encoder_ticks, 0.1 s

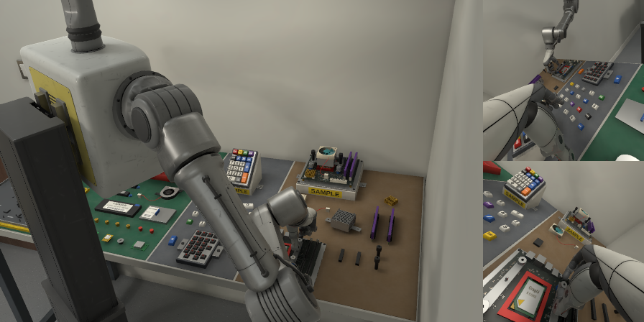R joints -4 51 -46 125 4 -52 42, 416 -243 36, 2 -1 -100, 92 39 2, 10, tips 17 32 122, 18 70 123, 7 47 78, -11 44 69. L joints 27 72 -65 139 58 -42 -11, 378 192 133, 0 0 -100, -14 99 0, 104, tips 9 10 133, 25 -112 135, 7 -113 135, -11 -113 131. Torso joints 906. Base. Camera -307 -903 880, 54 67 -51, 75 -66 -7
2000,2625,1523,3474,2095,1455,2521,10,17,32,122,18,70,123,7,47,78,-11,44,69,2358,2866,1312,3633,2708,1573,1918,104,9,10,133,25,-112,135,7,-113,135,-11,-113,131,906,0,0,2048

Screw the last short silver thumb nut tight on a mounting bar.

2163,2786,1369,3452,2351,1677,2269,10,17,32,122,18,69,123,7,47,79,-11,44,70,2358,2866,1312,3633,2709,1573,1917,104,9,10,133,25,-112,135,7,-113,135,-11,-113,131,906,0,0,2048
